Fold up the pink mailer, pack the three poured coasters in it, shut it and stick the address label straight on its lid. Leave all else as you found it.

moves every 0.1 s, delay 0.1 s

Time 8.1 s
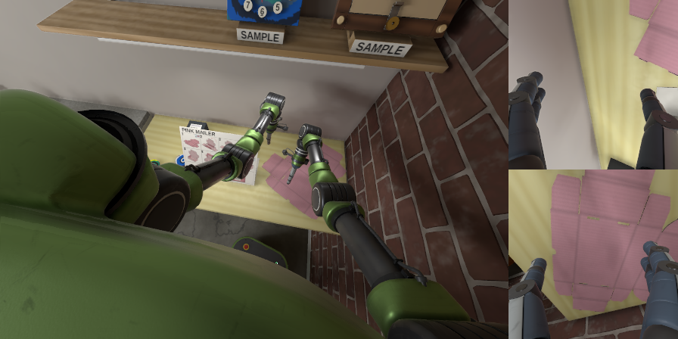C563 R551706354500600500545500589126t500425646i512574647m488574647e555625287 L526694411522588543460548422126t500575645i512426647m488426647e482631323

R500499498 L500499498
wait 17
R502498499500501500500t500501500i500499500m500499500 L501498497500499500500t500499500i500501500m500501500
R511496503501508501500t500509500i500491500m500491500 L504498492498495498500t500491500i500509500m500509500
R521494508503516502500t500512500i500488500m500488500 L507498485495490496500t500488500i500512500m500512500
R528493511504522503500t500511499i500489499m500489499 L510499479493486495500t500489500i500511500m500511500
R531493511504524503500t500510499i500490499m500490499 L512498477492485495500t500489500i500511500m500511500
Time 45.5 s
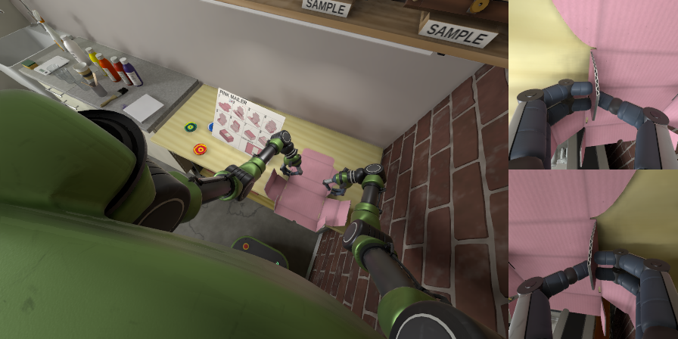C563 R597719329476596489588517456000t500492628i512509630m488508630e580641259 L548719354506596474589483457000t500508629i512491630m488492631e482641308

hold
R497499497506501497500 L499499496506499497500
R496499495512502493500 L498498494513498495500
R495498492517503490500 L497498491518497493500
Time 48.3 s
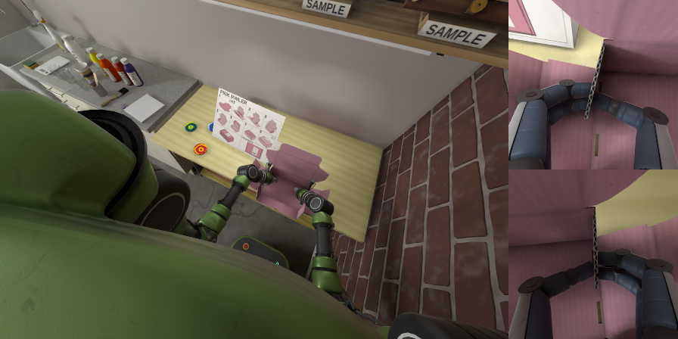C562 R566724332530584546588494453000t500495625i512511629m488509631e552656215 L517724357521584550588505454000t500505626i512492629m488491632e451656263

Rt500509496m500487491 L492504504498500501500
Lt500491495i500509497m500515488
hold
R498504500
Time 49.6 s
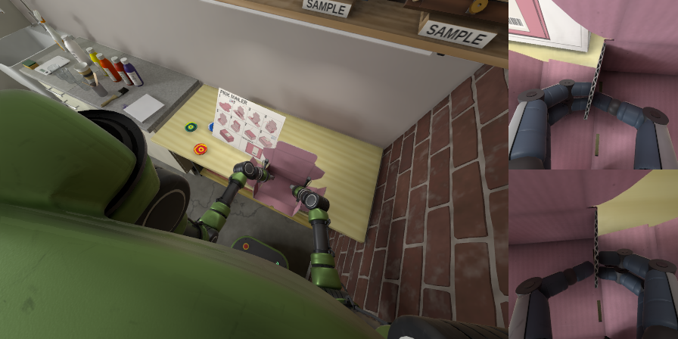C562 R563723334529584545588495454002t500493626i512513629m488511632e552656217 L514724360521584550588505453000t500506626i512493629m488491632e452656264

R496467493493500514500i500502500
R493462490492500517500i500498500
R486463484493499519500
R478466476495499520500 Lt500497500
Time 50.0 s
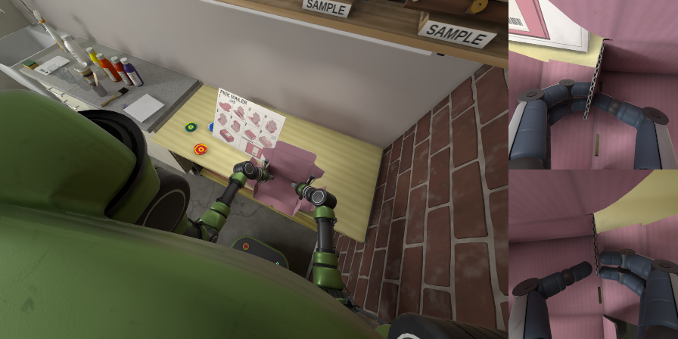C562 R561715332518590540589503454008t500490626i512515629m488514632e552656217 L514724360521584550588505453000t500506626i512492629m488491632e452656264

R470472468497498520500t500497501m500501499
R467478463499498518500t500496502i500500501
R467485460500498517500t500495502i500502501
R469492457501499515500t500496502
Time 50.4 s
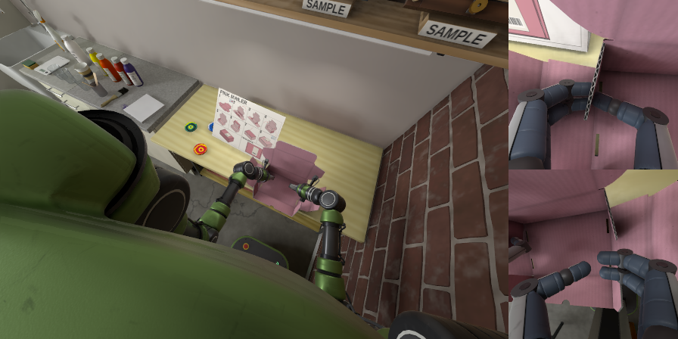C562 R554705324499593536587519454008t500488627i512513629m488515631e550655210 L514724360521584550588505453000t500506626i512492629m488491632e452656264

R475497463501499512500
R485500476
hold
hold
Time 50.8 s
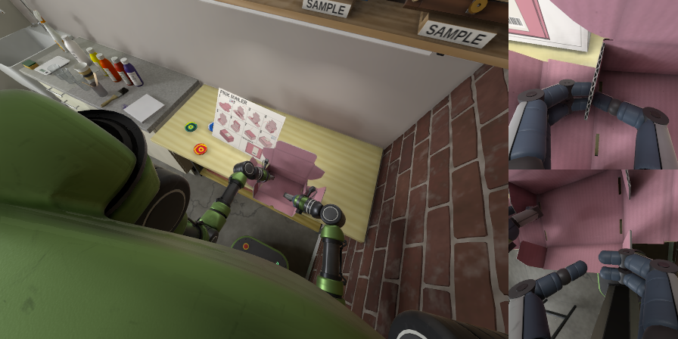C562 R543703311483591537583534456014t500484629i512515630m488515631e548653199 L514724360521584550588505453000t500506626i512492629m488491632e452656264

hold
hold
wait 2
R500500501
hold
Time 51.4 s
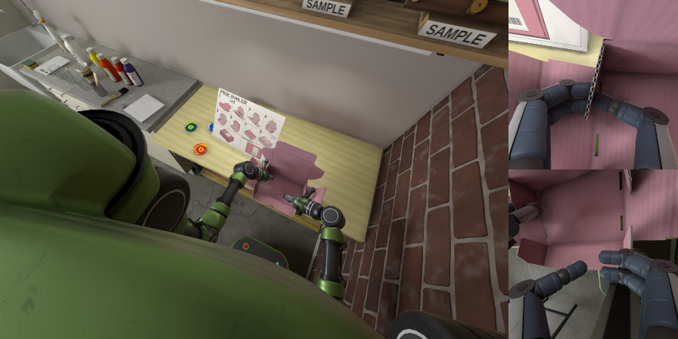C562 R543703310482591537583534456014t500484629i512515630m488515631e547653198 L514724360521584550588505453000t500506626i512492629m488491632e452656264

hold
hold
R509508502497498502500
R518514505493497504500
R523515512491496505500
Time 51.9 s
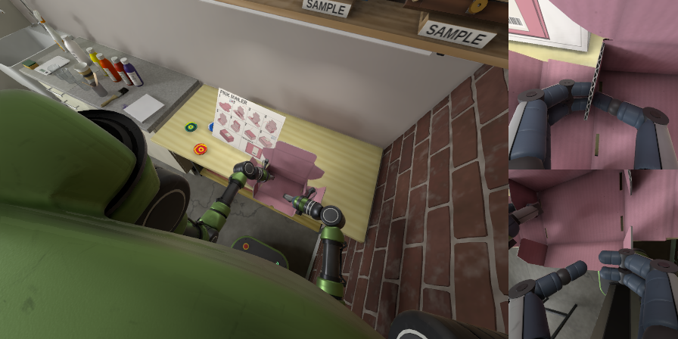C562 R543703310482591536583534456014t500484629i512515630m488515631e547654199 L514724360521584550588505453000t500506626i512492630m488491632e452656264

R523511520492496504500
R520507527
R517506530 Lt500497501
R515509531
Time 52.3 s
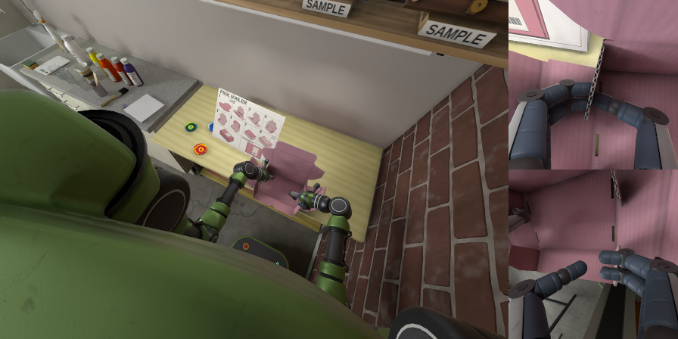C562 R550707314476593528583535457014t500484629i512515630m488515631e550655212 L514724360521584550588506453000t500506626i512492629m488491632e452656264

R513512530
R509513526
R504512520
R500511515
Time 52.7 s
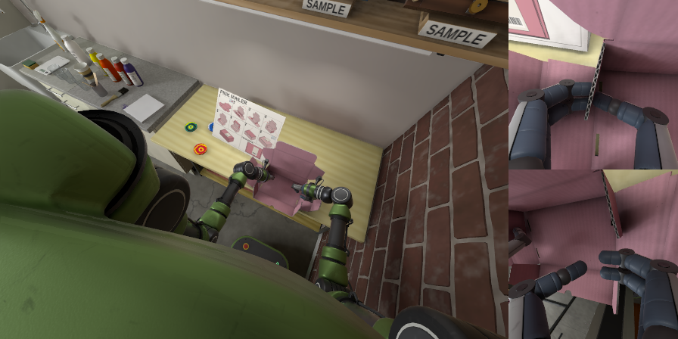C562 R555711325475593527583535457014t500484629i512515630m488515631e554656222 L514724360521584550588505453000t500506627i512492629m488491632e452656264

R498510511
hold
R499503503
Ri500501501
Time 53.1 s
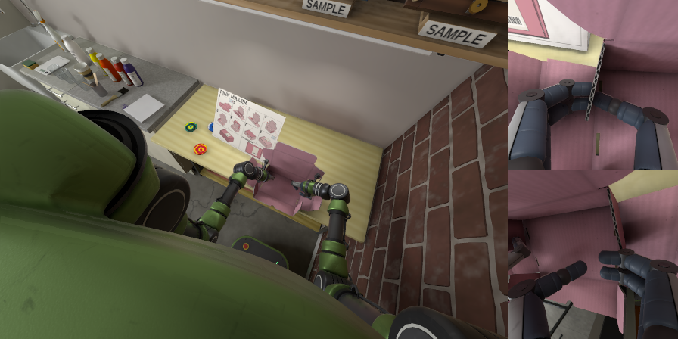C562 R555714329475593527583534457014t500484629i512515630m488515631e555655227 L514724360521584550588506453000t500506627i512493630m488491632e452656264

hold
hold
R499489496
R497477491501500500500
R493466478504500498500
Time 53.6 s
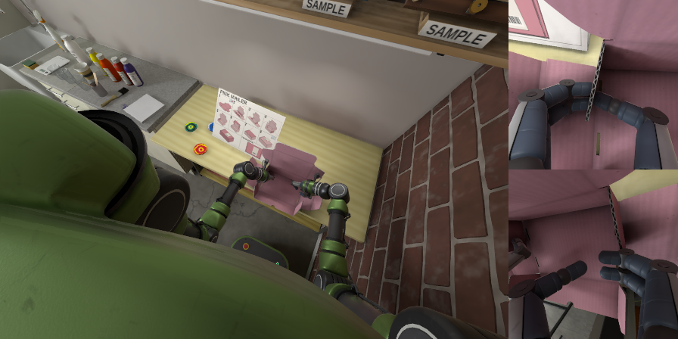C562 R555714330476593527584534457014t500484629i512515630m488515631e555655227 L514725360521584550588505453000t500506627i512493630m488491632e452656264

R490465465506500497500
R486476451507501497500
R485490446506501497500
R488505455505501498500
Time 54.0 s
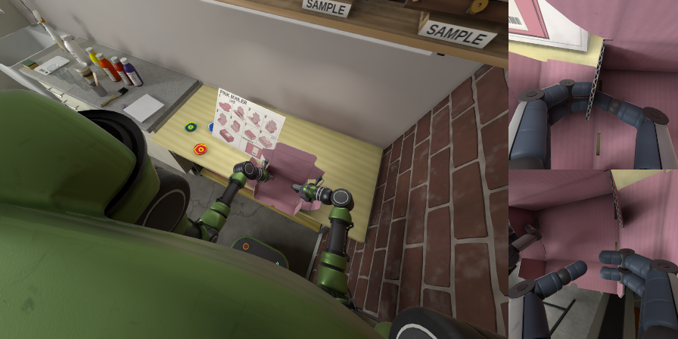C562 R553704320478592532584534459014t500484629i512515631m488515631e551656214 L514724359521584550588505453000t500506627i512493630m488491632e452656264

R494515472502501499500
R502517496497499502500
R508515515491497504500
R513508529491496505500
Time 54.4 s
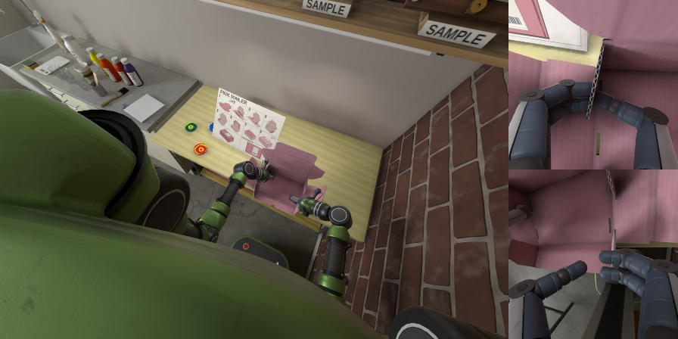C562 R550707309480591535584534459014t500484629i512515631m488515631e546654202 L514724360521584550588505453000t500507627i512493630m488491632e452656265

R515505535493497503500
R514508537
R512512537m500504503
R508514532m500506504
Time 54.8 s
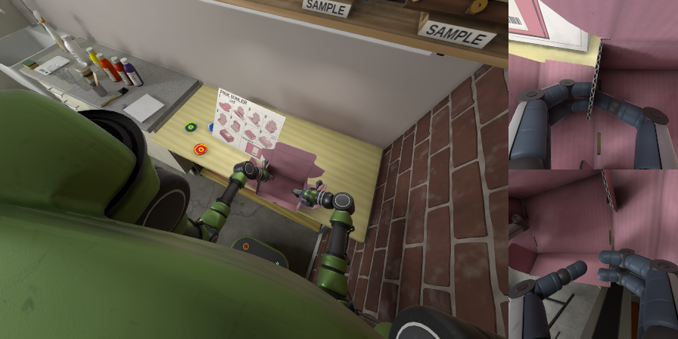C562 R554708317475593527584535459012t500484629i512515631m488512628e552656217 L514724360521584550588505453000t500507628i512492630m488492631e452656264

R504515526m500507505
R500514519m500508506
R498514514m500509506
Rm500509506
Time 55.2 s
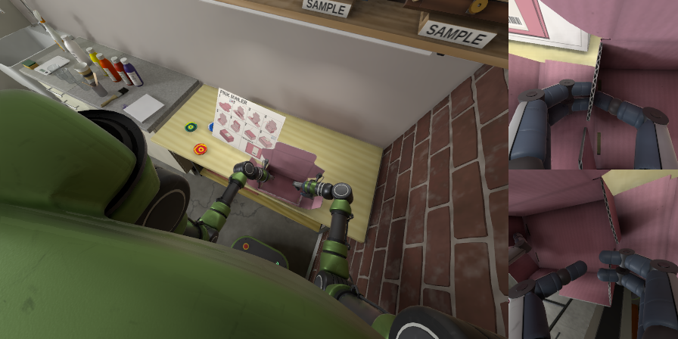C562 R557712329475593526585534459013t500484629i512515631m488512628e555655227 L514724360521584550588505454000t500507628i512492630m488492631e452656264

Rm500509506
hold
R498504498m500508505
hold
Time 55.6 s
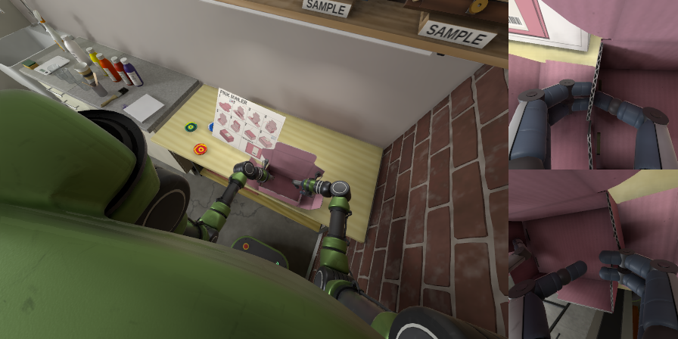C562 R556714331475593526585534459014t500484629i512515631m488514630e556655229 L514724360521584550588505453000t500507628i512492630m488492631e452656264

Rm500508504
Rm500509504 L500503498t500498500i500502500m500506496
L500501498t500500501i500501500m500501500
L500500499t500502500i500499500m500499500
L499498499t500503500i500497500m500498499
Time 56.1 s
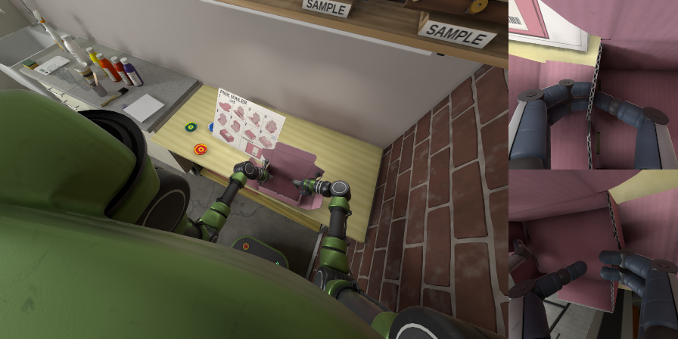C562 R556714331475593526585534459014t500484629i512515631m488516631e556655229 L514724360521584550588505454000t500507628i512492630m488491632e452656264

L499497499t500501500i500499500m500500499
L499495499t500501500i500499500m500498499
Rm500507504 L500485496498499499500t500505500i500496500m500495499
Rm500506504 L500469491495498496500t500506501m500496499
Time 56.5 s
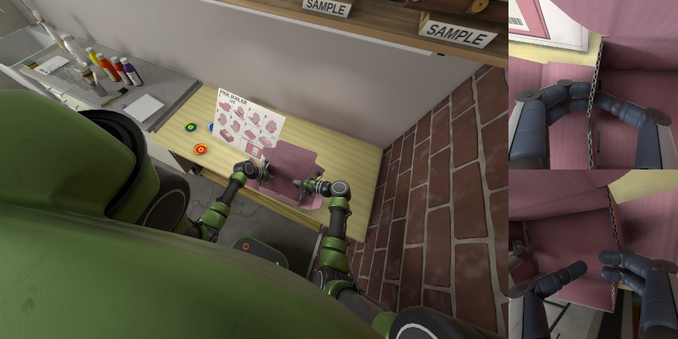C562 R556714331476593526585534459015t500484629i512515631m488517631e556655229 L514723359521585549588505454003t500509628i512490630m488489631e452656263

Ri500501500 L495457490491497492500
L486452493487498489500
L476455499483499487500t500501501
Rm500505503 L468460505481501486500
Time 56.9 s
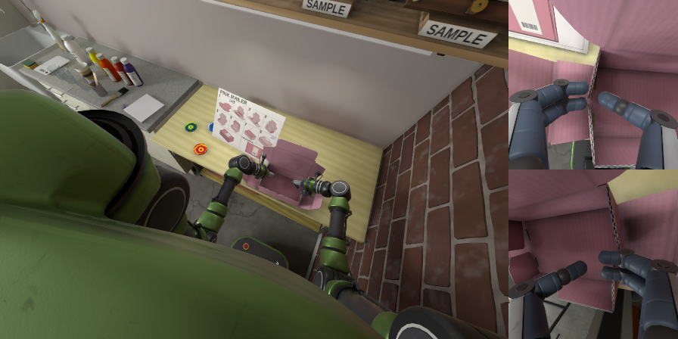C562 R556714331476593526585534459015t500484629i512515630m488517631e556655229 L511710357527587540589492456012t500515629i512486630m488485631e451655261

Rm500504503 L459469513485501484500
L449480522491500483500
Ri500502501 L442493528498498482500t500502500i500497500m500498500
Ri500502502m500504503 L440505531501496481500
